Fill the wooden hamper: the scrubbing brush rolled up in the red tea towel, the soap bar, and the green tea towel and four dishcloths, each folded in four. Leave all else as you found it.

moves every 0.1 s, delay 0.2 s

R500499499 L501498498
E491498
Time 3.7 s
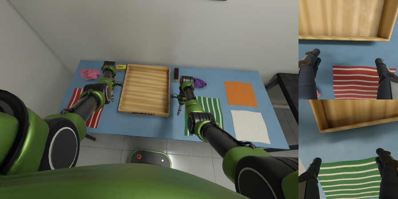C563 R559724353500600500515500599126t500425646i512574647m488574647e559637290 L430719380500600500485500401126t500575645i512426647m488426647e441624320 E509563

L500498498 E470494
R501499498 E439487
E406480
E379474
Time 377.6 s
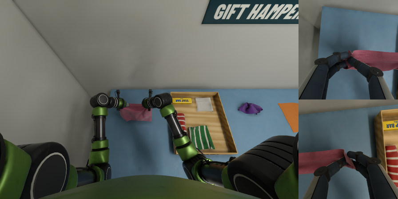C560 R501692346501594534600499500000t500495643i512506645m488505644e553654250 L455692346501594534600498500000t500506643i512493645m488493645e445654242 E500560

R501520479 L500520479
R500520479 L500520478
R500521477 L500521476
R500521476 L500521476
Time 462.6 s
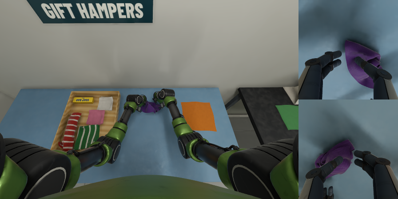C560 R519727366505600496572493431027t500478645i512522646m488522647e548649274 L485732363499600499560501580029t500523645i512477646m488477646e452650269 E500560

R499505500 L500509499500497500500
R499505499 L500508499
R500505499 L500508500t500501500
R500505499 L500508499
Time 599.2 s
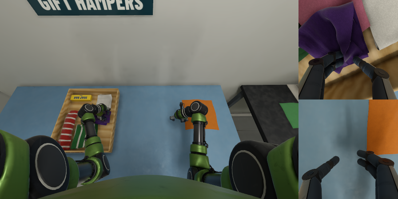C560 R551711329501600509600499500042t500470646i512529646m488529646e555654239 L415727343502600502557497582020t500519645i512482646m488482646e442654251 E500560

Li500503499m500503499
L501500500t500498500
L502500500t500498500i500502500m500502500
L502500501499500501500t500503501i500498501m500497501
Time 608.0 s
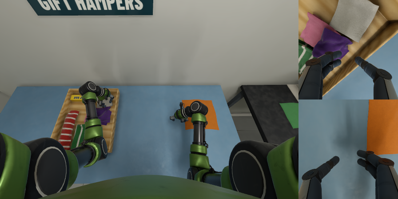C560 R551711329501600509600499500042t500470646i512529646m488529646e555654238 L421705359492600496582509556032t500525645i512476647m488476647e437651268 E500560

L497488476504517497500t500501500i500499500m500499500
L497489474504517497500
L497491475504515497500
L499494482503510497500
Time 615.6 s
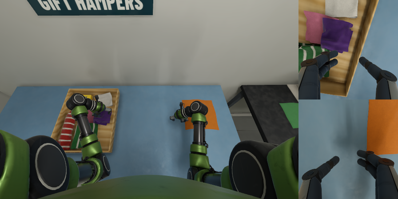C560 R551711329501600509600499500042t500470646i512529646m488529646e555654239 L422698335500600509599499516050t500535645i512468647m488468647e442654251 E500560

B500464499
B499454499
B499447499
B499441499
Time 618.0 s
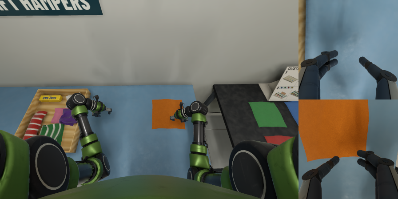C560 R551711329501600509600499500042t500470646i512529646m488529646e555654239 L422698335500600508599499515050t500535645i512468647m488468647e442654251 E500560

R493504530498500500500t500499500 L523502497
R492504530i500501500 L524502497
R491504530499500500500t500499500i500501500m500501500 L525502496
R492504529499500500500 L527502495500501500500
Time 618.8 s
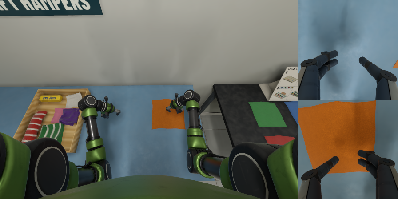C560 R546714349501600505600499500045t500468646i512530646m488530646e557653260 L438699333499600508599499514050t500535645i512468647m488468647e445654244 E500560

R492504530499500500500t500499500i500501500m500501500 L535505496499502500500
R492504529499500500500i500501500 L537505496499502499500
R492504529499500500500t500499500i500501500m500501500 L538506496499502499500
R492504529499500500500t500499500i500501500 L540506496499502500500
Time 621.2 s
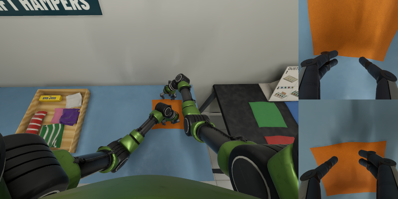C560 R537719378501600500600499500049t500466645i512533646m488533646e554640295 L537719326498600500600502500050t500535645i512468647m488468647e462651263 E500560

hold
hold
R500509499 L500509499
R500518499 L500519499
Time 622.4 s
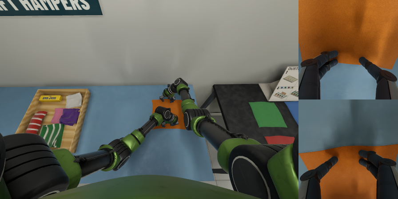C560 R537730378501600500600499500049t500466645i512533646m488533646e555635301 L537730325498600500600502500050t500535645i512468647m488468647e464650265 E500560

R500503498
hold
hold
Rt500498500
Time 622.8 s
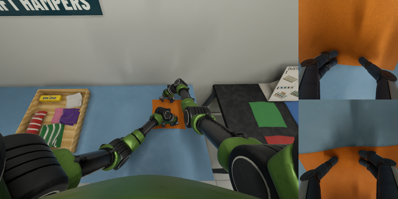C560 R537732379501600500600499500049t500467645i512533646m488533646e555634303 L538731326499600500600501500049t500534645i512467647m488467647e465650266 E500560

Rt500500501 Li500501500
Rt500504500i500497500m500497500 Lt500495499i500504499m500504499
Rt500509499i500494499m500493499 Lt500491499i500508499m500507499
Rt500512498i500491499m500491499 Lt500488498i500509498m500509499
Rt500508498 Lt500492499i500507499
R500502498t500503500i500497500m500497500 Lt500497500i500503500m500503500
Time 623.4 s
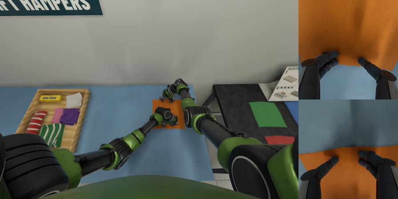C560 R537732379501600500600499500044t500470645i512530646m488530646e555634304 L538732326499600500600501500043t500530644i512471646m488470646e465650266 E500560

Rt500497501i500501501m500502501 L499502498t500503501i500498501m500499501
Rt500493502i500505501m500505501 Lt500507502i500494501m500496501
Rt500492502i500505501m500506501 Lt500508502i500494501m500495501
Rt500491502i500506501m500506501 Lt500509502i500494501m500494501
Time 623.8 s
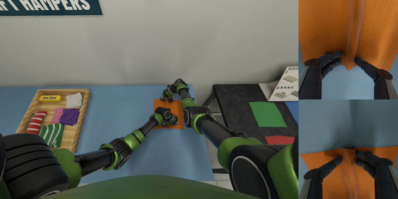C560 R537732379501600500600499500031t500477644i512525645m488525646e555634303 L538732326499600500600501500030t500523643i512476645m488475645e465650266 E500560

Rt500492502 Lt500508502i500495501m500495501
Rt500492502i500504501m500503501 Lt500508502m500495502
hold
Rt500498500i500499500m500499500 Lt500499500i500502500m500501500
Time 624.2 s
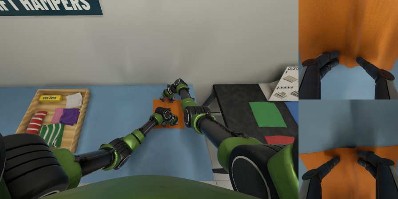C560 R537732379501600500600499500042t500471645i512530646m488530646e555634304 L538732326499600500600501500041t500529645i512470646m488471646e465650266 E500560

Rt500503499i500497499m500497499 Lt500492499i500506499m500505499
Rt500509498i500493499m500493499 Lt500487497i500510498m500509498
Rt500514497i500490498m500490498 Lt500487497i500510498m500510498
Rt500519495i500486497m500486497 Lt500490498i500508499m500508499
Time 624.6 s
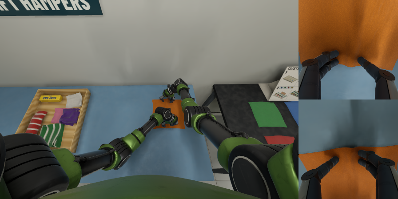C560 R537732380501600500600499500044t500469645i512530646m488530646e555634304 L538731327499600500600501500042t500530645i512471647m488471646e465650266 E500560

Ri500488497m500488497 Lt500496500i500504500m500504500
Rt500506499i500494499m500494499 Lt500500501
Rt500499502i500498501m500498501 Li500500501m500500501
Rt500496503i500501502m500501502 Lt500503501i500499501m500499501
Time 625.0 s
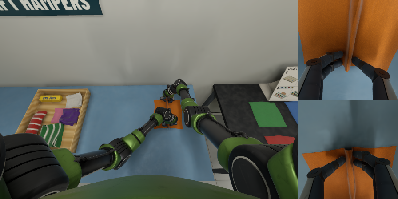C560 R537732379502600500600498500012t500488640i512517643m488517643e555634303 L537732326499600500600501500019t500516643i512481645m488480644e465650265 E500560

Rt500492503i500505502m500505502 Lt500506502i500497501m500497501
Rt500488503i500509502m500510502 Lt500509502i500494501m500494501
Rt500487503i500510502m500511502 Lt500509502i500493501m500494501
Rt500488503i500509502m500509502 Lt500509502i500494501m500494502
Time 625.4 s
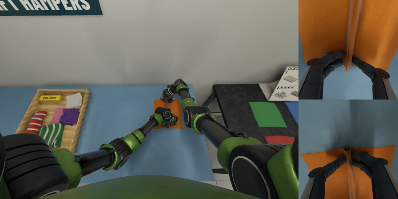C560 R537732379502600500600498500013t500486643i512516644m488516644e555634303 L538732326499600500600501500020t500518643i512480645m488480645e465650266 E500560

Rt500489502i500507502m500507502 Lt500509502i500495501m500495502
Rt500491501i500506501m500505501 Lt500508502
Rt500492501m500504501 Lt500507502m500496501
Rt500502500i500498500m500498500 Lt500499500i500501500m500501500
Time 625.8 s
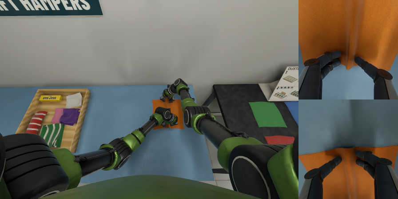C560 R537732379501600500600499500034t500475645i512525646m488526646e555634304 L538732326499600500600501500033t500525645i512474646m488475646e465650266 E500560

Rt500512497i500491498m500491498 Lt500492498i500507499m500506499
Rt500522494i500484496m500484496 Lt500485495i500512497m500511497
Rt500524491i500481494m500481494 Lt500484495i500513497m500513497
Rt500514495i500488497m500488497 Lt500491498i500508499m500508499
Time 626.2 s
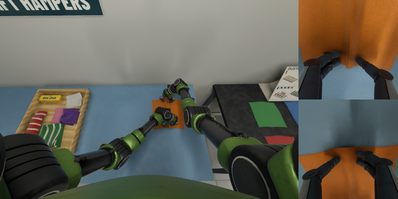C560 R537732379501600500600499500033t500474644i512525646m488525646e555634304 L538731326499600500600501500033t500525645i512474646m488476646e465650266 E500560

Rt500502501i500496500m500496500 Lt500499501i500502500m500502500
Rt500496504i500501502m500501502 Lt500502502i500499501m500499501
Rt500493504i500504502m500504502 Lt500505503i500497502m500497502
Rt500488504i500510503m500510503 Lt500509503i500494502m500493502
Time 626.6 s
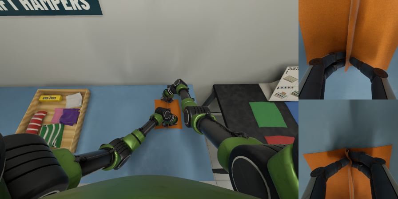C560 R537733379501600500600499500000t500494639i512509642m488509642e555634303 L537732326498600500600502500008t500512641i512486644m488487643e464650265 E500560

Rt500485504i500513503m500513503 Lt500511503i500492502m500491502
Rt500486504i500512503m500512503 Lt500511503i500492502m500491502
Rt500489503i500510502m500510502 Lt500510502i500493501m500493502
Ri500506502 Lt500507502i500496501
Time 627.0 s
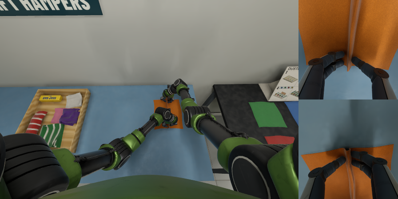C560 R537732379501600500600499500015t500484643i512516645m488516645e555634303 L538732326499600500600501500018t500517644i512482645m488482645e465650266 E500560

R500502498500500499500t500494502m500504501 L499503499500500501500t500506502
Rt500501500i500499500m500498500 Lt500499500i500502500m500501500
Rt500508498i500493498m500492498 Lt500492498i500508498m500506498
Rt500513496i500489497m500488497 Lt500486496i500512497m500511497
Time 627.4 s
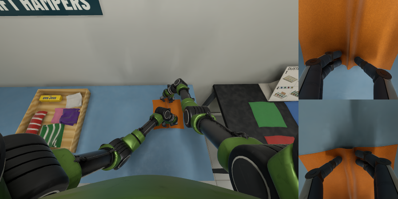C560 R538732379501600500600499500031t500476645i512524647m488525647e555634304 L538731326499600500600501500029t500523645i512476647m488477646e465650266 E500560

Rt500512496i500490497m500490497 L498503498t500488496i500510497
Rt500506498i500495499m500495499 Lt500495499i500505499
Rt500500501i500499501m500499501 Lt500500501i500501501m500501501
Rt500497503i500501502m500501502 Lt500503503i500499502m500498502
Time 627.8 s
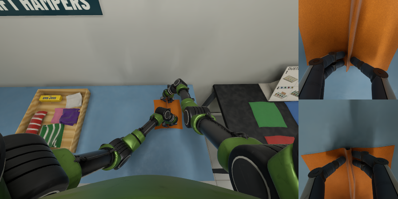C560 R537732379502600500600498500011t500488642i512515644m488515644e555634303 L537732326498600500600502500008t500511641i512486644m488486644e465650265 E500560

Rt500496503i500502502m500502502 Lt500504502i500498501
Lt500504502i500498501m500498502
Rt500498501m500501501 Li500498501
Lt500503502
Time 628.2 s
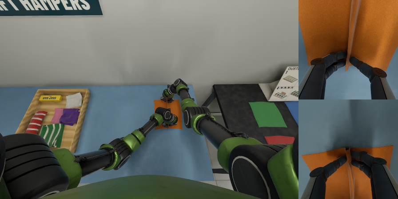C560 R537732379502600500600498500010t500487643i512514645m488514645e555634303 L537732326498600500600502500007t500512643i512487645m488487644e465650265 E500560

Rt500497501m500501501 Lt500504502i500498501m500497501
Ri500502501m500502501 L499502499500500501500t500504502i500498501
R500502498500500499500t500495502i500503501m500503501 Lt500506502i500497501m500496501
R499502498500500498500t500497502i500502501m500501501 L499503499500500502500t500504502i500499501m500498501
Rt500499500i500500501m500499500 Lt500501501m500500501
R500503498500500498500t500504499i500496499m500496499 L499503499499500503500t500496499i500504499m500503499
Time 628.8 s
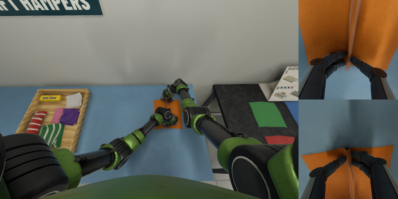C560 R537732379502600500600498500012t500486644i512515646m488514646e555634303 L538732326498600501600502500011t500513644i512485646m488485645e465650266 E500560

R500503498499500497500t500508497i500492497m500492497 L499504499499500504500t500492497i500508497m500507498
R500503498499500496500t500508497 L499504498500500504500t500492497i500508497m500507498
R499502499500500496500i500495498m500494498 L499503498500500504500
R499502499500500496500t500503500i500497500 L499502498500500503500i500503500m500503500
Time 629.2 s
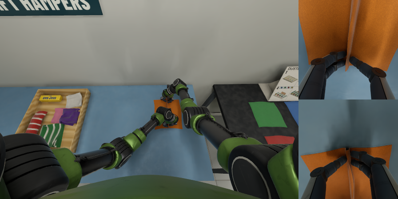C560 R537732379505600500600495500005t500490643i512512645m488511645e554634303 L538732326495600500600505500004t500509642i512488645m488488645e466649267 E500560

Rt500502500m500497500 L499502498500500503500t500497500i500503500m500503500
Rt500502500i500497500 Lm500504499
Rt500503499m500496499 Lt500496499i500504499
Ri500496499 Lm500505499
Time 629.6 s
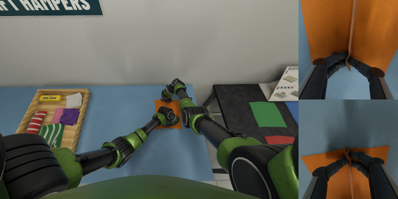C560 R537732379509600500600491500000t500494641i512509644m488508644e553634303 L538732326491600500600509500000t500507642i512491644m488491644e467648267 E500560

R500502498m500496499 Lt500496499
hold
L498503498
Li500505498
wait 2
R500498498500500502500 L498499498500500498500t500495498
R500493498500500503500 L497495498500500496500
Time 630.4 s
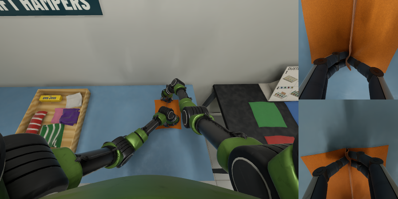C560 R537732379510600500600490500000t500494642i512508644m488508644e553634303 L538732326490600500600510500000t500506642i512492645m488491645e468648268 E500560

R501489499500500505500m500496499 L498490498500500495500m500506498
R500485500501500505500t500504499 L499486499500500495500
R500483499500500505500m500496499 L498484498500500495500
R500482498500500505500 L498483498500500495500
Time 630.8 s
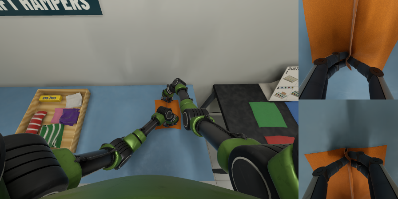C560 R537730378505600500600495500000t500494642i512508644m488507645e554636300 L537730326495600500600505500000t500506642i512492645m488491645e465649265 E500560

R500480499t500505498i500496499m500495498 L499482499
R500479499 L499480499
R499477499 L500477500
R499475500 L500475499
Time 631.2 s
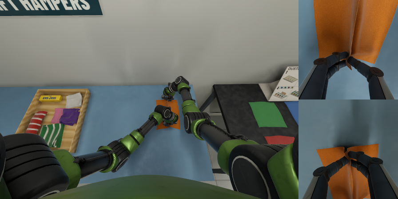C560 R537724378500600500600500500000t500494642i512508644m488508645e555638297 L537724326500600500600500500000t500506642i512492645m488491645e462650263 E500560

R499474499 L500474499
R500473499 L499474498
R500474499 L499475498
R500477499 L499477498
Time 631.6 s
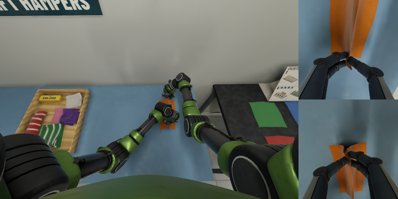C560 R537715378500600500600500500000t500494642i512507645m488507645e555640294 L537715326500600500600500500000t500506642i512492645m488491645e461651262 E500560

R499479498 L500479498
R499480497 L500480497
R499481494 L499481495
R499482493 L499483492
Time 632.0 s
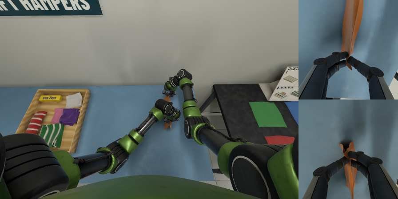C560 R537707378500600500600500500000t500494642i512507645m488507645e555641292 L537706325500600500600500500000t500506642i512492645m488491645e461651262 E500560

R499485491 L499486490
R499489490 L500489490
R499494489 L499493489
R499497489 L499497489
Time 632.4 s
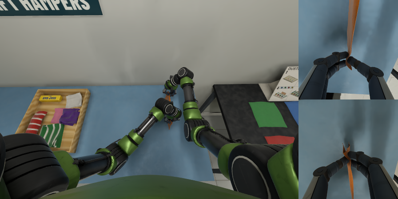C560 R537701376500600500600500500000t500494642i512507645m488507645e555643290 L537701323500600500600500500000t500506642i512492645m488491645e460651260 E500560

R499498487 L499498487
R499498486 L499499486
R499499485 L499499485
R499499484 L499499484
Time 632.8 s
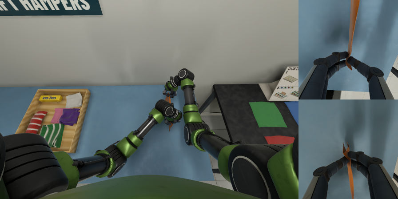C560 R537699372500600500600500500000t500494642i512507645m488507645e555645286 L537699319500600500600500500000t500506642i512492645m488491645e459652258 E500560

R499499483 L499499482
R500499481 L500499481
R500499480 L499499480
R499499479 L499500478
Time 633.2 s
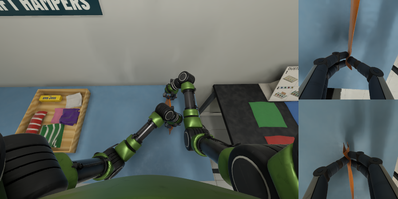C560 R537699366500600500600500500000t500494642i512507645m488507645e555647281 L537699314500600500600500500000t500506642i512492645m488491645e457653255 E500560

R499499478 L499499477
R499499479 L499500478
R499500485 L499499485
R499500492 L499500492
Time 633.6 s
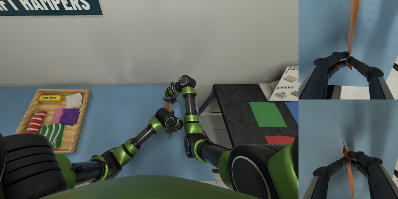C560 R537699359500600500600500500000t500494642i512507645m488507645e555650274 L537699306500600500600500500000t500506642i512492645m488491645e454653252 E500560

hold
L500500499
R500499500
hold
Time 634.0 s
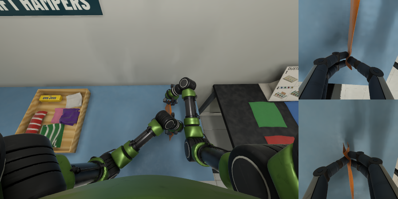C560 R537699356500600500600500500000t500494642i512507645m488507645e555651270 L537699304500600500600500500000t500506642i512492645m488491645e452654250 E500560

hold
hold
L499499498
R500499500
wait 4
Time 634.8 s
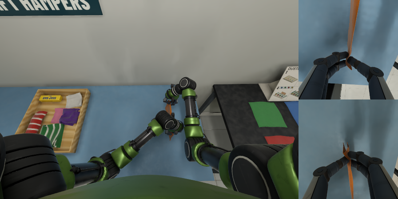C560 R537699356500600500600500500000t500494642i512507645m488507645e555651270 L537699303500600500600500500000t500506642i512492645m488491645e452654250 E500560

R491499499 L491500499
R483499499 L483500499
R477499499 L477500499
R476499500 L476499499
R476499500 L476500499
R476500500 L476500499
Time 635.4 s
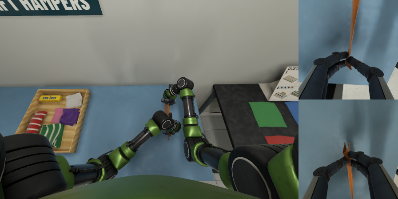C560 R533699356500600500600500500000t500494642i512507645m488507645e554651270 L532699303500600500600500500000t500506642i512492645m488491645e449654248 E500560

R476500500 L477500499
R476500499 L477500499
R477499499 L477500499
R477499500 L476500499
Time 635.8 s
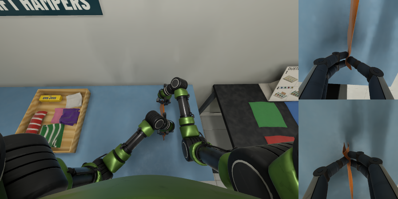C560 R524699357500600500600500500000t500494642i512507645m488507645e552650271 L524699304500600500600500500000t500506642i512492645m488491645e444654244 E500560

R477499500 L476500499
R477499500 L477499499
R476499499 L477500499
R477499500 L477500499
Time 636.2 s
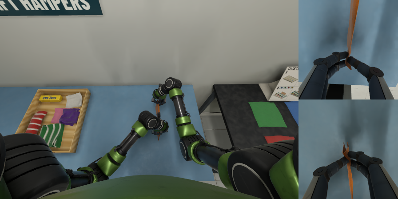C560 R516699357500600500600500500000t500494642i512507645m488507645e550650272 L515699304500600500600500500000t500506642i512492645m488491645e440654239 E500560

R477500500 L477500499
R477500500 L477500499
R477500500 L477500499
R477499499 L477500499
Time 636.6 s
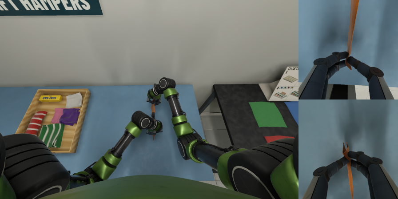C560 R507699357500600500600500500000t500494642i512507645m488507645e548649274 L507699304500600500600500500000t500506642i512492645m488491645e438653235 E500560

R477499500 L477499499
R478499499 L478499499
R485499499 L485500498
L493500499
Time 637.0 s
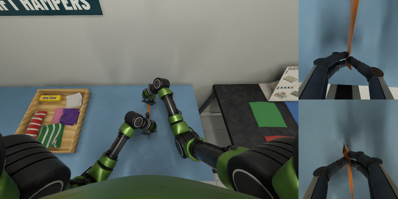C560 R499699357500600500600500500000t500494642i512507645m488507645e545648276 L498699304500600500600500500000t500506642i512492645m488491645e436653230 E500560

R499499500
hold
hold
hold
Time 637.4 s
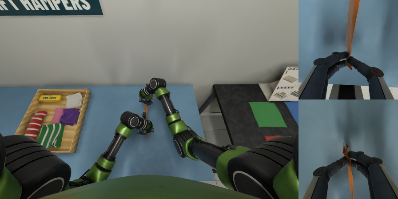C560 R495699357500600500600500500000t500494642i512507645m488507645e544648276 L495700304500600500600500500000t500506642i512492645m488491645e437652228 E500560

hold
hold
hold
hold
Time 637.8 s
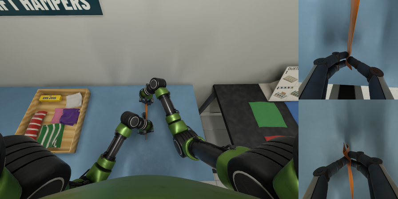C560 R495699357500600500600500500000t500494642i512507645m488507645e543648276 L494700304500600500600500500000t500506642i512492645m488491645e436652228 E500560

hold
hold
hold
hold
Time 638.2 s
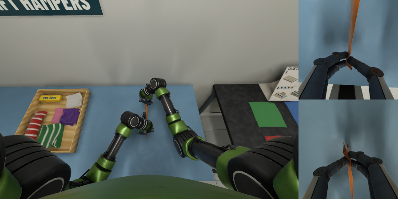C560 R495699357500600500600500500000t500494642i512507645m488507645e543648276 L494700304500600500600500500000t500506642i512492645m488491645e436652228 E500560

hold
hold
hold
hold
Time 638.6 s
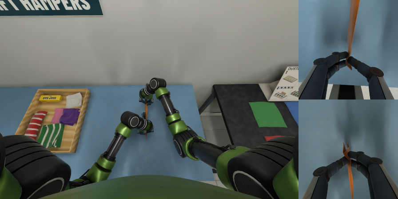C560 R495699357500600500600500500000t500494642i512507645m488507645e544648276 L495700304500600500600500500000t500506642i512492645m488491645e436652228 E500560

hold
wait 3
R503503499 L503503498
R506507499 L506507498
R508510499 L508510499
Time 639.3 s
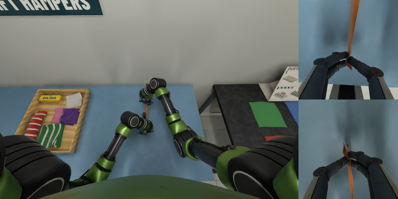C560 R495699357500600500600500500000t500494642i512507645m488507645e544648276 L495700304500600500600500500000t500506642i512492645m488491645e436652228 E500560

R509510500 L509510499
R510510500 L510511499
R510511499 L511511499
R511511499500500502500 L511512499500500501500
